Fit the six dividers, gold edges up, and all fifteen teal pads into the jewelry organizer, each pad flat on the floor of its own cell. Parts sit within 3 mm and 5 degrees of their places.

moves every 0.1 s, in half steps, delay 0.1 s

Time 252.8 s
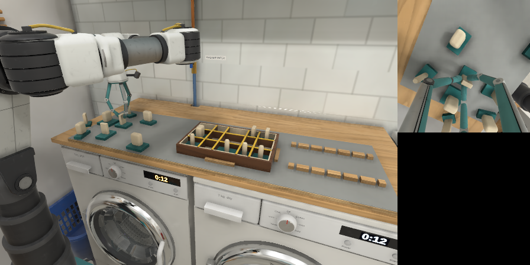C525 R416589491500600500460500408014t500489700i513508699m487508699e487514438

Rt500501499i500499500m500500499
Rt500506497i494497497m506496497
Rt500510496i488494495m512493495
R498486498t500513495i484491493m516490493
R498464498m516491494
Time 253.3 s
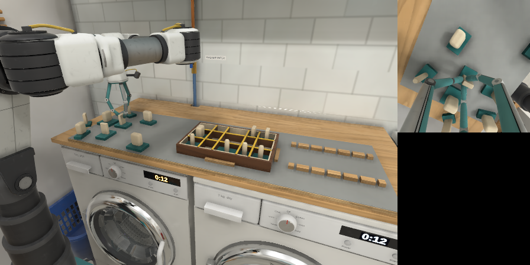C525 R416589491500600500460500408009t500493699i511506699m489507699e487514438

R514438496
R541414488t500510496i485492494
R580412478e553456439
R614430466
R640456460498498500500
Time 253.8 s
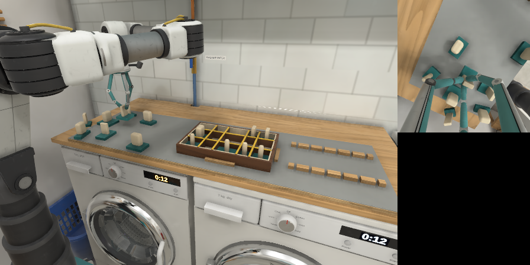C525 R422578490500600500460500408007t500494698i510506699m489506699e491508433

R651478459
R657490458
R657496458498500498500
R657496456498500498500e552504389
R657498456
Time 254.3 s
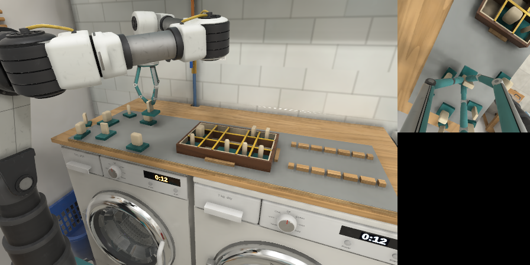C525 R453572481499600500461499408007t500494698i510506699m489506699e506508410

R657496458
R657498458498500500500t500509497i484493494m517492494
R655500458
R653504458
R630516462498498498500
